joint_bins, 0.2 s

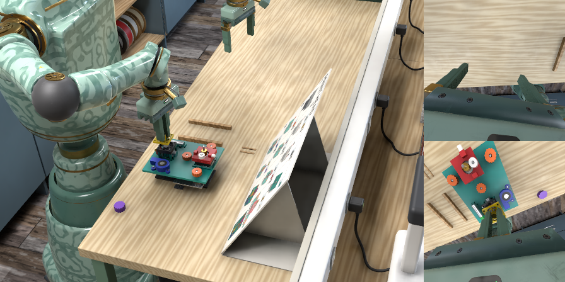R joints 104 42 -107 123 117 -93 122, 384 -159 133, 0 -1 -100, -25 -97 1, 11. L joints 95 65 -92 113 121 -105 65, 432 317 151, 1 0 -100, -29 -96 0, 110. Torso joints 358. Base. Camera 973 -1252 1055, -31 73 -61, 94 34 -6

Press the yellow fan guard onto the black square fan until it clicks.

121 125 126 125 120 132 128 16 128 128 128 128 128 128 128 255 128 128 128 128
